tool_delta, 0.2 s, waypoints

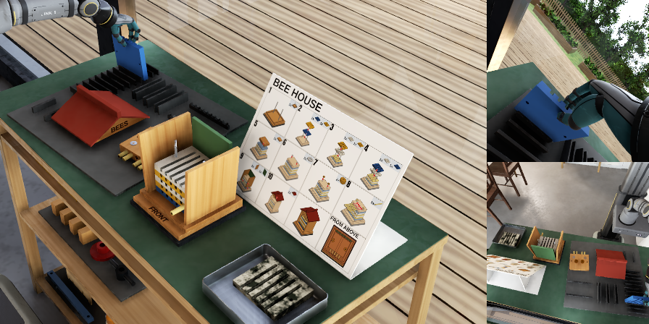R -334 1006 1908, 10 99 10, 70 -14 70, 11, tips 13 30 103, 17 53 104, 3 54 104. Base. Camera 1131, 0 60 80, 100 -1 0

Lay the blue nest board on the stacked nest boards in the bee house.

R498491457500500500489t502518493i500486495m500494498 B500501500
